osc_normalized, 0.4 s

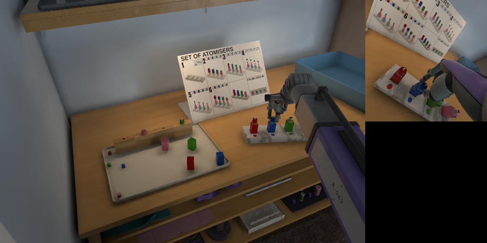R 572 -456 892, 0 0 -100, 76 -65 0, 0, tips 3 38 122, 26 57 122, 6 39 89, -9 33 81, -18 34 71. Base. Camera 170 331 1466, 63 -52 -57, -66 -75 -5

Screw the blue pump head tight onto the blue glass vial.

[0.000, 0.000, 0.000, 0.000, 0.000, 0.000, 1.00, 0.030, -0.014, -0.006, -0.022, 0.012, 0.008, 0.000, 0.000, 0.000, 0.000, 0.000, 0.000, 0.000, 0.000, 0.000, 0.000, 0.000, 0.000]
